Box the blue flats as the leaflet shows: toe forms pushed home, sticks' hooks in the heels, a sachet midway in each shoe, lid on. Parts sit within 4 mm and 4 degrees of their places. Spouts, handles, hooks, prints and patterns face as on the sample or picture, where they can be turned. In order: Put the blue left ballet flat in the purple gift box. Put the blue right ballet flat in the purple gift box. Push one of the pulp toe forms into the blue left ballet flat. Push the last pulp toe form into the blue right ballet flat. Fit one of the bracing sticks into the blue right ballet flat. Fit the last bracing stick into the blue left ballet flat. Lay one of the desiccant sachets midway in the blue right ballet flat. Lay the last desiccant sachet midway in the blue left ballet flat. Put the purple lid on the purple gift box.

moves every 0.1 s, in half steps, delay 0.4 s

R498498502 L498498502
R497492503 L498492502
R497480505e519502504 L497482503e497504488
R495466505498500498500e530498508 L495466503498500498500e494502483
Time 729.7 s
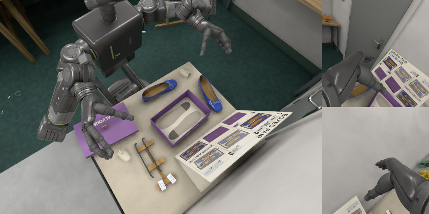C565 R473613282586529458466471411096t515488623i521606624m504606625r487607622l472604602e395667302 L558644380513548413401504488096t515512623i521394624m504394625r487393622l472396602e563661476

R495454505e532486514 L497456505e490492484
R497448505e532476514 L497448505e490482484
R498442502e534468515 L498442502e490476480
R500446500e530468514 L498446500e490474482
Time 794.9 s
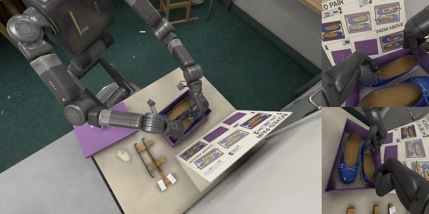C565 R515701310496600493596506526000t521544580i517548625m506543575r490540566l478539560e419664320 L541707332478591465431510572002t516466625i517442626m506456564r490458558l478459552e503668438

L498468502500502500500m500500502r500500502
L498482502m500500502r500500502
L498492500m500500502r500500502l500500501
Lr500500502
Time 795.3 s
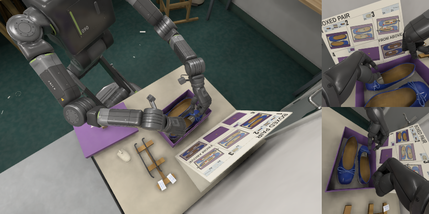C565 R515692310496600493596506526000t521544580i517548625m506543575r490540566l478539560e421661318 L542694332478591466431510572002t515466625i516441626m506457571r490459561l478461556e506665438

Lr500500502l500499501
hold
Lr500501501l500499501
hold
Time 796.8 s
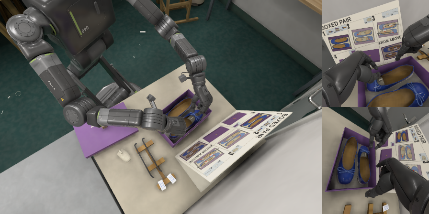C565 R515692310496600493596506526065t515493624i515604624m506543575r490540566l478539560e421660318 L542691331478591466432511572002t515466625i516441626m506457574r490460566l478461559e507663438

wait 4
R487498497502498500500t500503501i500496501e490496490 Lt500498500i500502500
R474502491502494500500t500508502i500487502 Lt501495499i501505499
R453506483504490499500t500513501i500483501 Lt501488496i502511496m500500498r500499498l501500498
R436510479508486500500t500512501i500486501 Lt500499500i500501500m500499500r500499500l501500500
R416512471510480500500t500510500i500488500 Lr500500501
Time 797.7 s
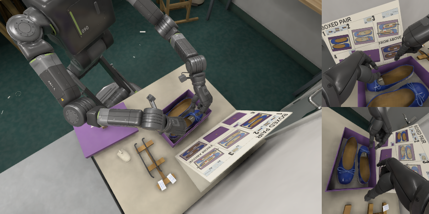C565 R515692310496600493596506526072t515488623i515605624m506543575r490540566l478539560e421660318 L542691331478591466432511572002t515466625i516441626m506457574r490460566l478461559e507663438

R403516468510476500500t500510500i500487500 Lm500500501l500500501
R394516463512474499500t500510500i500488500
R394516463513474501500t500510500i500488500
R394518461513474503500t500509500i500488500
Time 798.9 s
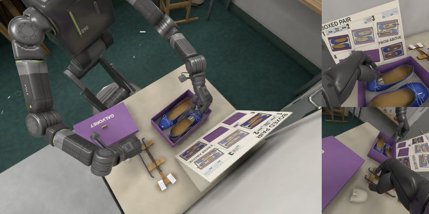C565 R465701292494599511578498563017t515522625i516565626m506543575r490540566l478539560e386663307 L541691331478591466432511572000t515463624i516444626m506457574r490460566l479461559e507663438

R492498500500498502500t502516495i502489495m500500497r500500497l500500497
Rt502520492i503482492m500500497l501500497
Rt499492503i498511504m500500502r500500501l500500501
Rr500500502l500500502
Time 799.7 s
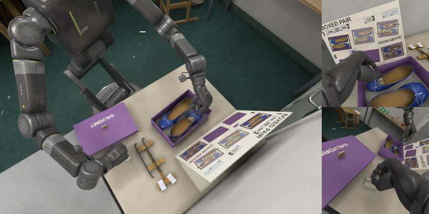C565 R452703287490598515571496570000t516541621i522551622m506543571r490540563l479539557e381661306 L541691331478591466432511572000t515463624i516444626m506457574r490460566l479461559e507663438

R500520510
R501532512
R498536511
R498534509498498500500
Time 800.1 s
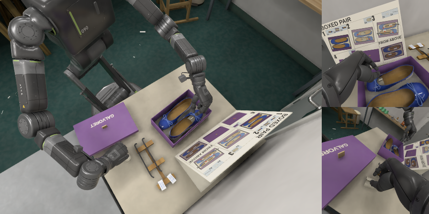C565 R452703287490598515571496570006t515532624i515562626m506543574r490540565l479539559e381661306 L541691331478591466432511572000t515463624i516444626m506457574r490460566l479461559e507663438

R499526504t500505500i501494500
R499520504
R499512504t500505500i501494500
Rt500505500i501494500
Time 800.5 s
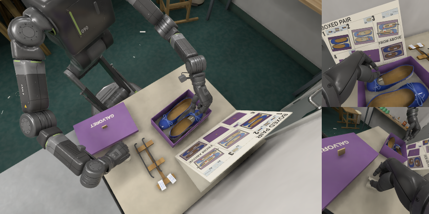C565 R452709289490598516570496571006t515531624i515562626m506543574r490540566l479539559e381663307 L541691331478591466432511572000t515463624i516444626m506457574r490460566l479461559e507663438

Rt500505500i501494500
Rt500501499i500496499
Rt500504498i500494497m500500498r500500499l500500499
Rt500505498i500495498m500500497r500500497l500501498
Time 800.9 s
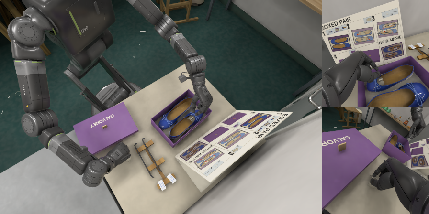C565 R452714289490598515570497572000t515536624i516556626m506543574r490540566l479539559e382665308 L541691331478591466432511572000t515463624i516444626m506457574r490460566l479461559e507663438

Rt501507498i501494498m500500497l501500497
Rm500500497r500500497l501501497
hold
Rm500500497r500501498 L499496504
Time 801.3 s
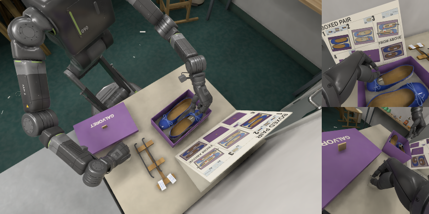C565 R452714290490598515570497572000t515536625i516554626m506543574r490540566l479539559e382665308 L541691331478591466432511572000t515463624i516444626m506457574r490460566l479461559e507663438

L499494504504504499500
R500496502 L499492506510510500500
R500484502 L497490507518516498500
R500468502500502500500 L498486509524524497500
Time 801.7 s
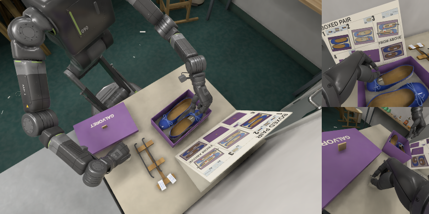C565 R452714289490598515570497572000t515537624i516554626m506544570r490540562l479540556e382665308 L541691331478591466432511572000t515463624i516444626m506457574r490460566l479461559e507663438

R508450509500508500500 L496482511532532497500
R518438517500514500500 L497480513538536496500
R537436531500530500500 L495480515540540494500
R557438545500546500500 L494480520538544494500
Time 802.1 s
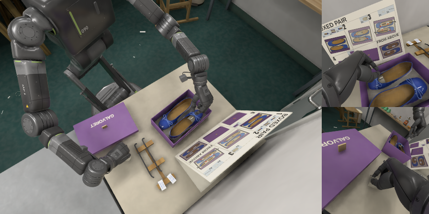C565 R452713289490598515570497572000t515537624i516554626m506544568r490541561l479540555e382664308 L541690332476594476438504578000t515463624i516444626m506457574r490460566l479461559e508660436

R569442557500558500500 L491482524531548491500
R577444561502560498500 L490486529524550489500
R579454563502560500500 L489492533514554489500
R581464564500562500500 L488494537508556488500
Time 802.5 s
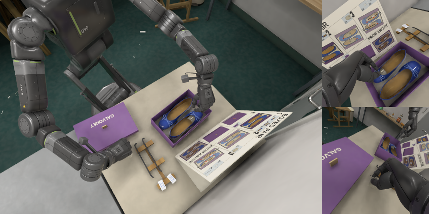C565 R458701293492598516580497560000t515537624i516554626m506544568r490541561l479540555e380663307 L540687336477597507460484590000t515463624i516444626m506457574r490460566l479461559e511648427

R586474567500562500500 L488496541501556487500
R586484569500562500500 L488498539499556488500
R589492571500562500500 L488502537496556489500e516512535
R589496571500562498500 L489506535493556487500
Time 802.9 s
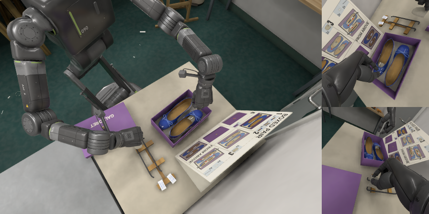C565 R474692305499598518597497523000t515537624i516554626m506544568r490541561l479540555e380667310 L539685342491596527493472596000t515463624i516444626m506457574r490460566l479461559e511641421

R588496569500562498500 L490514531489556488500
R588496569500562500500 L491520524487554488500
R588498569500562500500 L494526520483554489500
R588498567498562500500e606492563 L495530515479552490500
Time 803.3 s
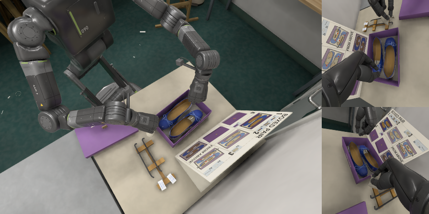C565 R492689319506598517598497480000t515537624i516554626m506544568r490541561l479540555e391672316 L537686349510596526528472592000t515463624i516444626m506457574r490460566l479461559e514644428

R581504564498558500500e597482561 L497534513478552491500
R571514554498550498500e583482564 L496534511478550491500
R545536537500534498500 L498530509480546492500
R520554518500518500500 L497526505484538493500
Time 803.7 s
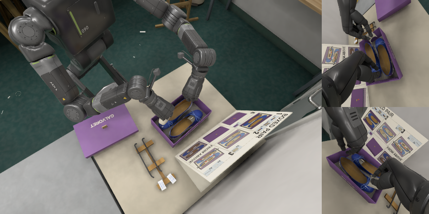C565 R510689332513598513581497441000t515537624i516554626m506544568r490541561l479540555e411677329 L537690353526596509558477578000t515463624i516444626m506457574r490460566l479461559e515648436

R503552503 L497518503489526494500
R498538498 L496510501493516495500
R496520499 L498502500496510499500
R496510501 L498500502
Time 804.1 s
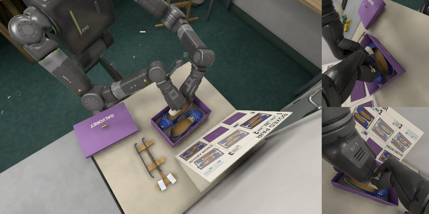C565 R523694342516598508560497420000t515537624i516554626m506544568r490541561l479540555e427674341 L537697354530594485580483557000t515463624i516444626m506457574r490460566l479461559e515654442

L498500502500502500500
L498498500
hold
hold
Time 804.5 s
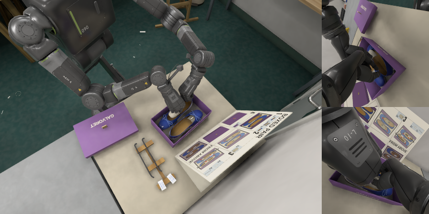C565 R523701342516598508559497419000t515537624i516554626m506544568r490541561l479540555e426676343 L537699354530593477586484549000t515463624i516444626m506457574r490460566l479461559e514655444

hold
hold
R498498498
R497498497
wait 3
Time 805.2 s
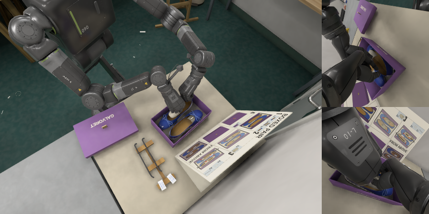C565 R523701342516598508559497419000t515537624i516554626m506544568r490541561l479540555e425677344 L537700354530593477586484548000t515463624i516444626m506457574r490460566l479461559e514655444

R498504500500500498500 L498510500
R498514502500498498500 L498522498
R497528503 L496532499
R496536501 L496534499
R498538500 L498530500
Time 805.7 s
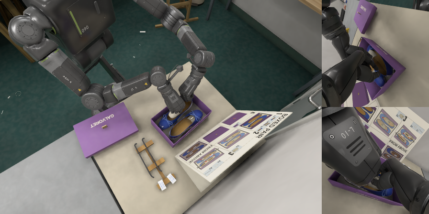C565 R523701342516598508559497419000t515537624i516554626m506544568r490541561l479540555e425677343 L537700354530593477586484548000t515463624i516444626m506457574r490460566l479461559e514655444

R498532500 L500520500
R498516500 L500508502
R498504500
L498498500
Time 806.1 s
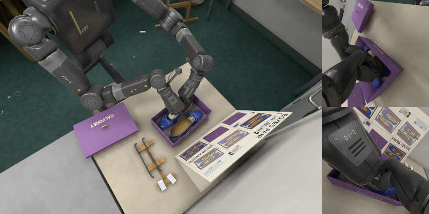C565 R523708342517598508560496420000t515537624i516554626m506544568r490541561l479540555e424678344 L536706354530593477586484548000t515463624i516444626m506457574r490460566l479461559e513657443

hold
hold
hold
hold
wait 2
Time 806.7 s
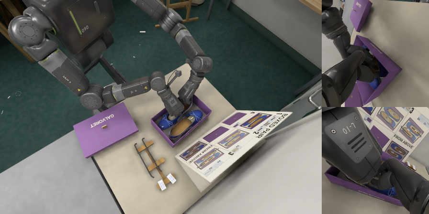C565 R523711342517598508560496420000t515537624i516554626m506544568r490541561l479540555e423679345 L537709354530593477586484548000t515463624i516444626m506457574r490460566l479461559e512658443

R488498492
R480498482
R472500475
R472500473e476504474 L498496502
R472500475
R474500475500498500500 L500498502500500498500
R478498482 L500498502
R483500487
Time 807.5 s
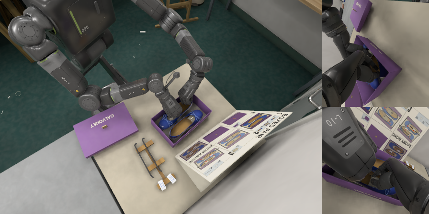C565 R520711339517598508560496420000t515537624i516554626m506544568r490541561l479540555e420680343 L537709354530593477586484548000t515463624i516444626m506457574r490460566l479461559e512658443

R488498490
R488500492
R490500494
L500498502
